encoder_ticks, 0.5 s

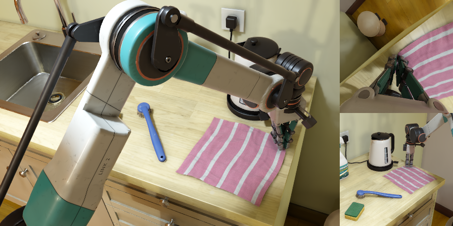R joints 15 44 132 0 90 -68, 682 -177 930, 0 0 -100, -79 61 0, 7. Torso joints 130. Camera -9 -417 1722, 53 51 -68, 61 -78 -11
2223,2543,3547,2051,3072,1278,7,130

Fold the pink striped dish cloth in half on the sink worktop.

2220,2542,3562,2049,3068,1281,5,130
